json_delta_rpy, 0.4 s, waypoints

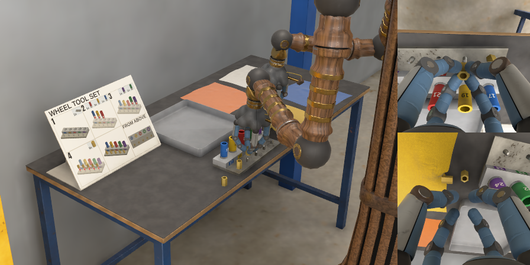R 533 -165 134, 15 3 -99, 53 84 11, 30, tips 0 -25 179, 25 0 179, 0 25 178, -25 0 179. L 448 85 74, 9 0 -100, -72 69 -7, 14, tips 0 16 178, 18 0 178, 0 -17 178, -17 -2 177. Base. Camera -614 1698 1166, 55 -69 -47, -78 -63 0

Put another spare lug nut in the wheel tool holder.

{"right": {"position": {"x": 0.2, "y": 0.8, "z": 0.9}, "rotation": {"roll": -0.1, "pitch": 0.1, "yaw": 0.2}, "grip": 0.16, "thumb": {"thumb_x": 0.0, "thumb_y": -0.5, "thumb_z": 0.0}, "index": {"index_x": 0.0, "index_y": 0.0, "index_z": -0.1}, "middle": {"middle_x": 0.0, "middle_y": 0.3, "middle_z": 0.1}, "ring": {"ring_x": 0.1, "ring_y": 0.0, "ring_z": -0.4}}, "left": {"position": {"x": 0.0, "y": 0.0, "z": -6.0}, "rotation": {"roll": -0.1, "pitch": -0.4, "yaw": 0.4}, "grip": 0.00, "thumb": {"thumb_x": 0.0, "thumb_y": -10.7, "thumb_z": -6.4}, "index": {"index_x": -10.0, "index_y": -5.0, "index_z": -5.0}, "middle": {"middle_x": 4.6, "middle_y": 14.1, "middle_z": -8.1}, "ring": {"ring_x": 8.0, "ring_y": 4.0, "ring_z": -4.0}}, "base": {"forward": 0.3, "left": 0.1, "turn_left": 0.0}}
